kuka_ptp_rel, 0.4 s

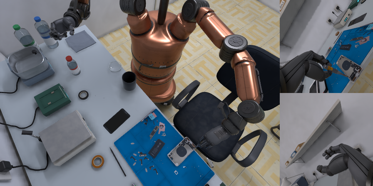R joints 31 -1 -4 132 136 62 -79, 464 -349 384, 79 60 15, 59 -80 12, 29, tips 13 18 105, 20 60 105, 5 60 105, -9 34 55. L joints 29 73 62 36 -35 56 -65, 712 220 119, 22 -16 -96, -59 77 -26, 6, tips 8 -30 103, 18 -47 105, 5 -49 106, -8 -26 62. Torso joints 40. Camera 874 -42 793, -47 -3 -88, -13 99 3

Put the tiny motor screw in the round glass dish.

R: PTP_REL {A1 -0.03, A2 0.05, A3 0.03, A4 -0.04, A5 0.05, A6 -0.04, A7 -0.04}
R: GRIP(29.7)
L: PTP_REL {A1 -0.09, A2 0.35, A3 -0.05, A4 -0.34, A5 0.02, A6 -0.04, A7 -0.28}
L: GRIP(0.0)
